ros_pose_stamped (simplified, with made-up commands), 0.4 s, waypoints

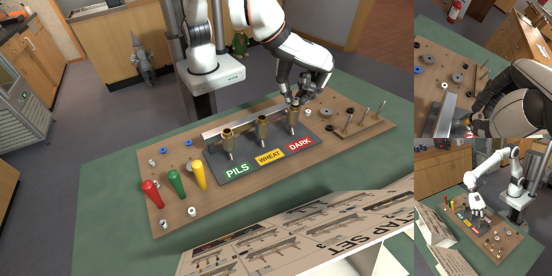R 647 83 169, 1 2 -100, 29 96 2, 11, tips 22 49 177, 34 81 178, 9 81 178, -14 59 84, -31 58 76. Base. Camera 1020 -283 518, -70 16 -70, 36 92 -14
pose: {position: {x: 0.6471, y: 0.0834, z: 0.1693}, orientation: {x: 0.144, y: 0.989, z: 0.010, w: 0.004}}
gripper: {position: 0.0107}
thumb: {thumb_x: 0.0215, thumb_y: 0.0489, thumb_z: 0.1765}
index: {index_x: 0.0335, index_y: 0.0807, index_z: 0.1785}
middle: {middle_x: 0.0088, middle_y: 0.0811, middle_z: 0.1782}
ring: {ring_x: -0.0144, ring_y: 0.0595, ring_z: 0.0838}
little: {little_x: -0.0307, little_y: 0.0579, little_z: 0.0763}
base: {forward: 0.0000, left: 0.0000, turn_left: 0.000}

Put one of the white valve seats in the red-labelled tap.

pose: {position: {x: 0.6474, y: 0.0829, z: 0.1613}, orientation: {x: 0.145, y: 0.989, z: 0.010, w: 0.004}}
gripper: {position: 0.0000}
thumb: {thumb_x: 0.0216, thumb_y: 0.0552, thumb_z: 0.1750}
index: {index_x: 0.0329, index_y: 0.0773, index_z: 0.1775}
middle: {middle_x: 0.0087, middle_y: 0.0788, middle_z: 0.1773}
ring: {ring_x: -0.0147, ring_y: 0.0599, ring_z: 0.0836}
little: {little_x: -0.0300, little_y: 0.0578, little_z: 0.0763}
